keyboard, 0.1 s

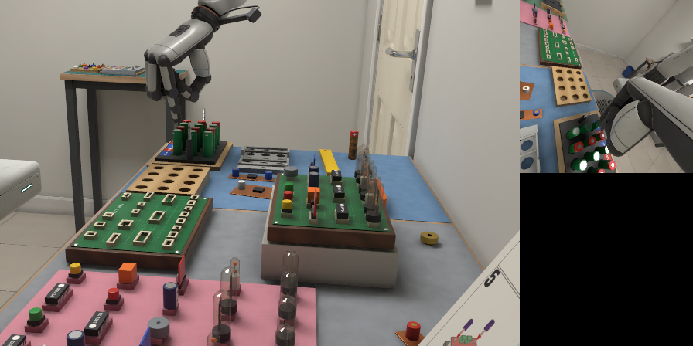R -162 232 1115, -1 100 -1, -76 -1 -65, 0, tips 31 64 116, 24 72 178, 9 62 107, -14 56 96, -32 55 88. Base. Camera 338, 1 31 95, 100 -4 0

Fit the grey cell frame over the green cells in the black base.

> d8 r4 q6 index 1 -1 -1
